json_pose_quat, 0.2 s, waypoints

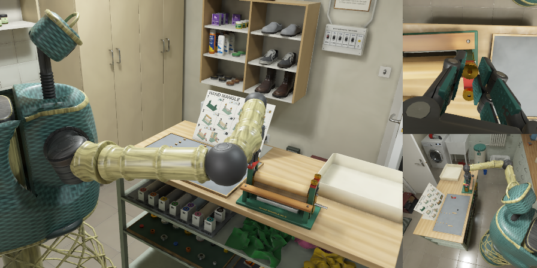R 741 -289 214, 0 0 -100, -19 98 0, 22. Base. Camera -106 -1324 908, 46 78 -41, 87 -49 4
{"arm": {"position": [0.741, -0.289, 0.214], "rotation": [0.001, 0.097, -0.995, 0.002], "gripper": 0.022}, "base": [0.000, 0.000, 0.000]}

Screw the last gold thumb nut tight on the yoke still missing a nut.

{"arm": {"position": [0.752, -0.286, 0.209], "gripper": 0.013}}
